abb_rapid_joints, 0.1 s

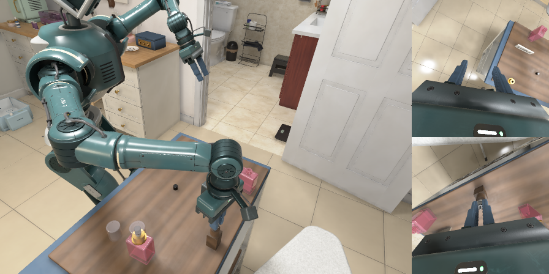R joints 91 65 -91 61 -89 91 -142, 493 -545 110, -1 1 -100, -68 -73 0, 11. L joints 123 28 -105 113 89 -65 68, 465 27 242, 48 -21 -85, -34 -94 4, 57. Torso joints 387. Base. Camera 428 -905 637, 6 80 -60, 100 -3 5
T_ROB_R: MoveAbsJ [91.3,65.4,-90.9,60.7,-88.9,91.2,-141.7], vmax, fine, tool0;
T_ROB_R: g_MoveTo 10.6;
T_ROB_L: MoveAbsJ [122.6,28.3,-105.1,113.2,88.7,-64.5,68.5], vmax, fine, tool0;
T_ROB_L: g_MoveTo 56.9;
Set_torso [386.6];
Set_base [0.0,0.0,0.0];

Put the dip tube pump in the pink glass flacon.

T_ROB_R: MoveAbsJ [94.5,65.0,-89.8,60.1,-89.8,95.3,-142.4], vmax, fine, tool0;
T_ROB_R: g_MoveTo 0.3;
Set_base [-0.1,-0.1,0.0];
